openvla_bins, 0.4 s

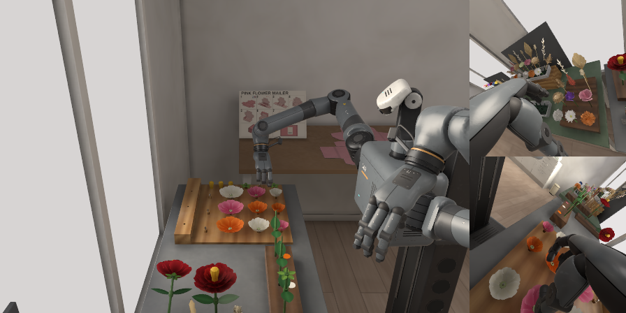R 131 115 1667, 0 91 41, 4 41 -91, 27, tips 17 16 107, 27 76 109, 6 44 75, -13 40 67. L 276 144 727, 0 91 42, 80 -25 55, 96, tips 17 13 122, 29 -106 123, 6 -107 125, -18 -107 121. Base. Camera 910, -1 -91 -42

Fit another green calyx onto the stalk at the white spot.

150 117 192 129 115 122 72 128 128 128 128 128 128 128 128 128 128 128 128 128 128 128 128 128 128 255 128 128 128 128 128 128 128 128 128 128 128 128 128 128 128
